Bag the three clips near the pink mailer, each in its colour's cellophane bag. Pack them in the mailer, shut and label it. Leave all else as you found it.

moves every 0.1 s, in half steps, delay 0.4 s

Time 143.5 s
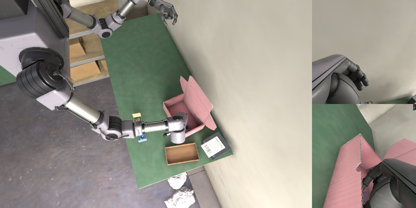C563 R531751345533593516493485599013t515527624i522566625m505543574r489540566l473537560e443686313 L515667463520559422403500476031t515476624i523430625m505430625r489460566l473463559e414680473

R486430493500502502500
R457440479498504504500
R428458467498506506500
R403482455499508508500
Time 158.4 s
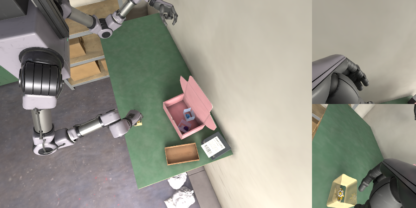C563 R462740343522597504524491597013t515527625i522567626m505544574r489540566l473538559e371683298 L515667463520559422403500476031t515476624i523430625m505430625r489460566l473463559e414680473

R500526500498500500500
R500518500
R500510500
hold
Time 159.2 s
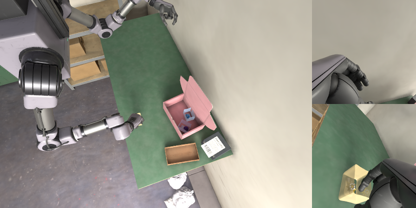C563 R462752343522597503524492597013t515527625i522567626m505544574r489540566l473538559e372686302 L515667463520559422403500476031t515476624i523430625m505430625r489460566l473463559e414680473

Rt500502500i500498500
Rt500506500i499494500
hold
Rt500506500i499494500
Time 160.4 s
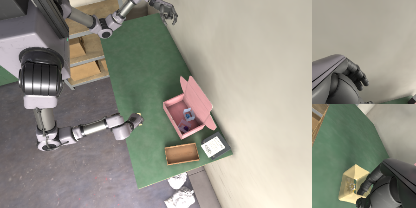C563 R462752343522597503524492597000t515539624i521554626m505544574r489540566l473538559e372686302 L515667463520559422403500476031t515476624i523430625m505430625r489460566l473463559e414680473

R508448503502498500500m500500497r500500497
R518426503m500500497r500500497l500500498
R528414506500496498500m500500497l500500498
R541414511500494496500m500500497r500500497l500500498
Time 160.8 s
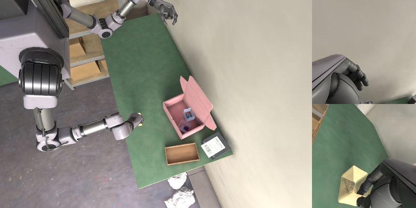C563 R462750343522597503524492597000t515540624i521553626m505544572r489540564l473538557e372686302 L515667463520559422403500476031t515476624i523430625m505430625r489460566l473463559e414680473

R555420514502492496500m500500497l500501498
R575442517502490496500m500500497r500501498
R591464520502488494500
R598482525502486494500m500501498r500501499l500501499
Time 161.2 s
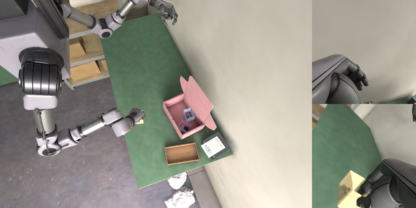C563 R467733344523597504522491597000t515540624i521553626m505544568r489540561l473538555e375685297 L515667463520559422403500476031t515476624i523430625m505430625r489460566l473463559e414680473

R602490525502486494500r500501499
R602494525502486494500r500501499
R604494525503486492500
R604494525503486492500
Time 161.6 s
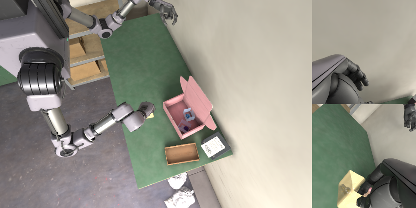C563 R484722348526596508513488598000t515540624i521553626m505544565r488541558l473539553e392689296 L515667463520559422403500476031t515476624i523430625m505430625r489460566l473463559e414680473

R599496523501486492500
R583496520500490494500
R563496514502492496500
R532498508
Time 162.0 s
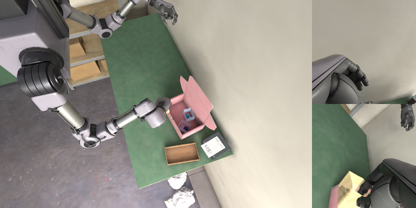C563 R507721354530595513502486599000t515540624i521553626m505545564r488542557l472540552e416693307 L515667463520559422403500476031t515476624i523430625m505430625r489460566l473463559e414680473

R512498503
hold
hold
hold
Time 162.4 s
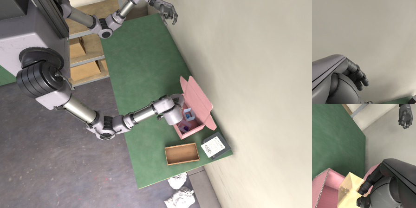C563 R524720358532593516493485599000t515540624i521553626m505545564r488542557l472540552e434690315 L515667463520559422403500476031t515476624i523430625m505430625r489460566l473463559e414680473

hold
hold
hold
hold
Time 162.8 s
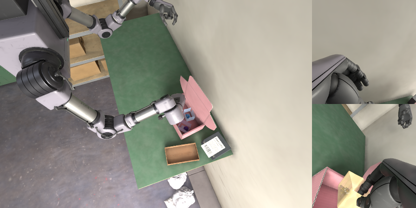C563 R524720359532593516493485599000t515540624i521553626m505545564r488542557l472540552e435690316 L515667463520559422403500476031t515476624i523430625m505430625r489460566l473463559e414680473

hold
hold
hold
R500514500
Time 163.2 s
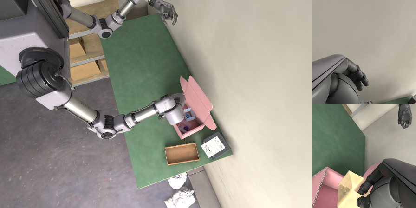C563 R524720358532593516493485599000t515540624i521553626m505545564r488542557l472540552e435690316 L515667463520559422403500476031t515476624i523430625m505430625r489460566l473463559e414680473

R500528500
R498542500498500498500
R498554500
R498562500
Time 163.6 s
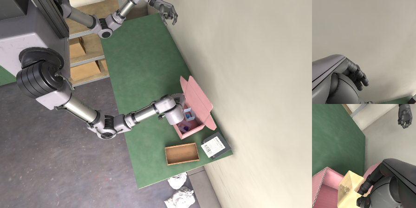C563 R524720358532593516493485599000t515540624i521553626m505545564r488542557l472540552e435690316 L515667463520559422403500476031t515476624i523430625m505430625r489460566l473463559e414680473

R500562500
R500558500
R500556498
R500550498
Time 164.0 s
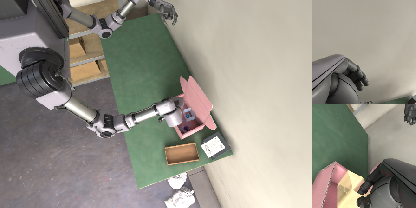C563 R524730358533593515493486599000t515540624i521553626m505545564r488542557l472540552e434691318 L515667463520559422403500476031t515476624i523430625m505430625r489460566l473463559e414680473

R500538498
R500530498
R500526498
R500520500
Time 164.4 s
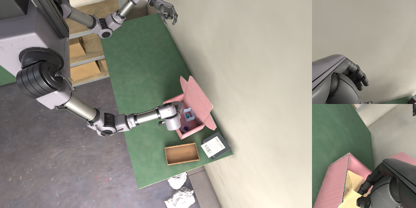C563 R524743358533593515493486599000t515540624i521553626m505545564r488542557l472540552e434691320 L515667463520559422403500476031t515476624i523430625m505430625r489460566l473463559e414680473

R500514500
hold
R500502500
hold
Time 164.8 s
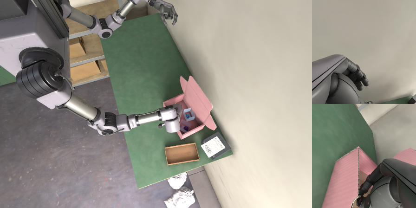C563 R524750358533593515493486599000t515540624i521553626m505545564r488542557l472540552e435691321 L515667463520559422403500476031t515476624i523430625m505430625r489460566l473463559e414680473

hold
hold
hold
Rt501503498i500497498m500499503r500500502l500499501
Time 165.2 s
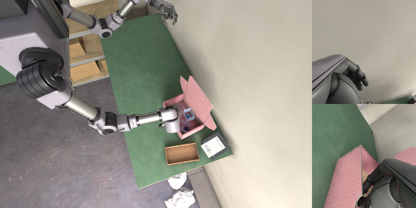C563 R524751358533593515493486599000t514540624i521553626m505545564r488542557l472540552e435690321 L515667463520559422403500476031t515476624i523430625m505430625r489460566l473463559e414680473

Rt501494500i501506500m500499507r500499505l500499504
Rt500487500i501513500m500499509r500499505l501498506
Rt500486500i501514500m500500507r500499506l500499506
Rt500491500i501509500r500499505
Ri500503500
hold
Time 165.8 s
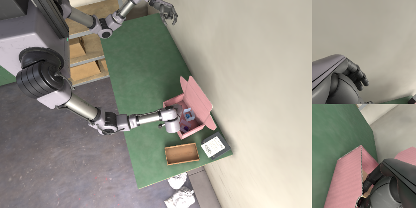C563 R524751358533593515493486599000t515538624i521555625m505544569r488541561l473538555e435690321 L515667463520559422403500476031t515476624i523430625m505430625r489460566l473463559e414680473

R500498500
R500492500
R500484500
R502474500
R502464500
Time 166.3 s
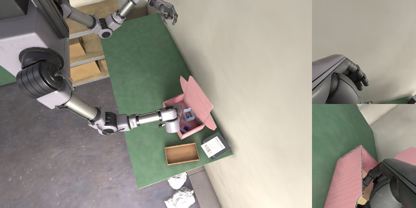C563 R524751358533593515493486599014t515526624i522566626m505544574r489540566l473538560e435691321 L515667463520559422403500476031t515476624i523430625m505430625r489460566l473463559e414680473

R502452500
R500440500
R500430500
R500430500
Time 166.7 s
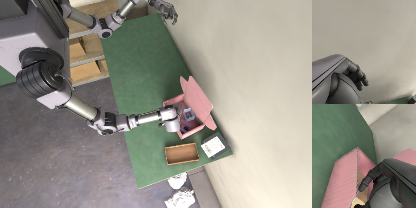C563 R524748358533593515493486599014t515526624i522566626m505544574r489540566l473538560e435691320 L515667463520559422403500476031t515476624i523430625m505430625r489460566l473463559e414680473

R500444500
R500462500
R500482500
hold
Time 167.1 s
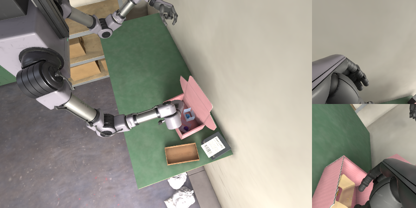C563 R524735358533593515493486599014t515526624i522566626m505544574r489540566l473538560e434691318 L515667463520559422403500476031t515476624i523430625m505430625r489460566l473463559e414680473

hold
R500500500
hold
Rt500496501i500506501m500500504
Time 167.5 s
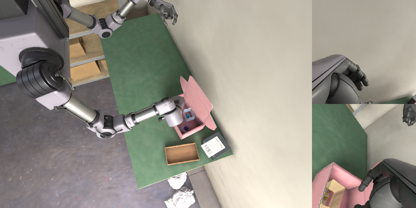C563 R524726358533593515493486599014t515526624i522566626m505544574r489540566l473538560e434690317 L515667463520559422403500476031t515476624i523430625m505430625r489460566l473463559e414680473

Rt500485503i502519503m500502521
Rt500472501i503527501m500523542
Rt500468498i503531498m500555545
Rt500476496i502522496m500553528
Rm500536509
Rm500518500
hold
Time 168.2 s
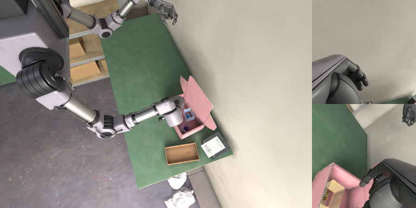C563 R524726358533593515493486599039t515512627i524584628m505547597r489540566l473538560e434690317 L515667463520559422403500476031t515476624i523430625m505430625r489460566l473463559e414680473

hold
hold
hold
R500496504504510506500t500509502i500496501m500496500
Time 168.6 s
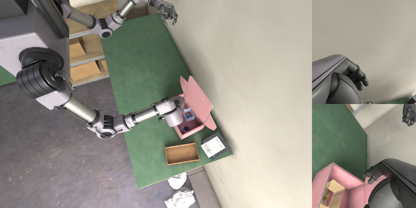C563 R524726358533593515493486599096t515489623i526606624m505601626r489540566l473538560e434690317 L515667463520559422403500476031t515476624i523430625m505430625r489460566l473463559e414680473

R497494508509520515500t500513502i499493502m500493500
R493490514512530523500t500515501i499491501m500490500
R491488515516538527500t500512500i499490500m500489500
R493488518518542531500t500503500i499490500m500489500
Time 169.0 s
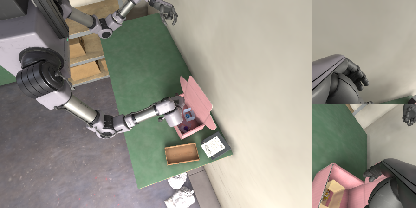C563 R524726358532593515494486599096t515488623i526606624m505606625r489540566l473538560e434690317 L515667463520559422403500476031t515476624i523430625m505430625r489460566l473463559e414680473

R493488518520542531500t500503500i499491500m500495500
R491488517520544531500i500496500m500495500
R489490515518544531500i500497500m500496500
R491492517518542531500t500504500i500501500m500498500r500500499l500500499
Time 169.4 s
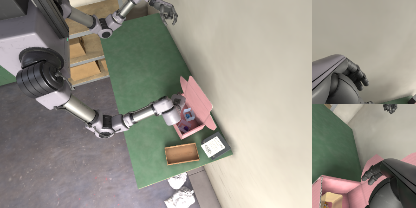C563 R522723361519596519522477595074t515505624i525593626m505594625r489540566l473538560e432691317 L515667463520559422403500476031t515476624i523430625m505430625r489460566l473463559e414680473

R491494517520542531500t500501500m500499500l500499500
R491496515520544531500t500501500i500501500m500499500l500499500
R489498515518542529500t500505500i500497500m500496500r500500499l500500499
R489500517518542531500t500499500i500499500m500499500r500500501l500501500
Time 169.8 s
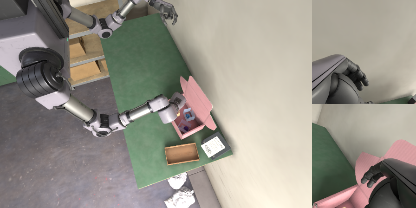C563 R520721365504596529557474578066t515507624i524587626m505588625r489540566l473538560e428693319 L515667463520559422403500476031t515476624i523430625m505430625r489460566l473463559e414680473

R489500517518542531500i500499500r500500501
R489500515518544531500l500500501
R489500515518542529500
R491500513514534523500
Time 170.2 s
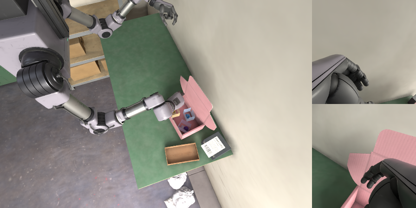C563 R517720369493590543583482552061t515510625i524587626m505585625r489540565l473537559e423694323 L515667463520559422403500476031t515476624i523430625m505430625r489460566l473463559e414680473

R493502508509522517500
R498500504505512510500
R500500502
hold
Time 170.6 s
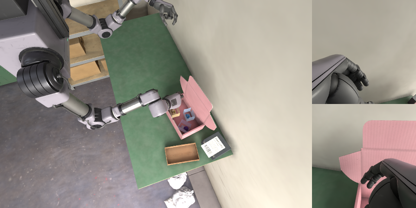C563 R515720373489581558598498521064t515507625i524587626m505586625r489540566l473538560e417696330 L515667463520559422403500476031t515476624i523430625m505430625r489460566l473463559e414680473

hold
B500499500
B501494502
B501485505
